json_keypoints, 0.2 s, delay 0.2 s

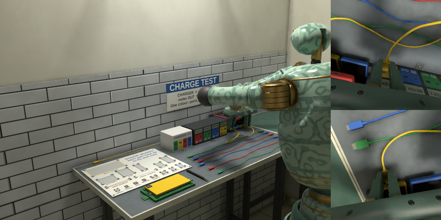R 577 -105 31, 0 0 -100, -13 99 0, 11. L 539 55 63, 26 0 -97, -14 99 -3, 15. Base. Camera -723 1162 604, 84 -47 -26, -49 -87 -3
{"right": {"points": [576.9, -105.4, 151.2, 579.4, -120.3, 31.2, 575.2, -89.8, 31.3]}, "left": {"points": [508.4, 54.8, 178.6, 537.0, 72.6, 62.1, 541.9, 38.0, 63.3]}, "base": [0.0, 0.0, 0.000]}

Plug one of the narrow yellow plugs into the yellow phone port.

{"right": {"points": [592.3, -102.3, 151.4, 594.1, -111.9, 31.4, 591.4, -92.0, 31.4]}, "left": {"points": [517.9, 55.8, 169.8, 547.6, 66.2, 53.6, 550.4, 46.4, 54.3]}, "base": [-0.2, 0.0, -0.001]}
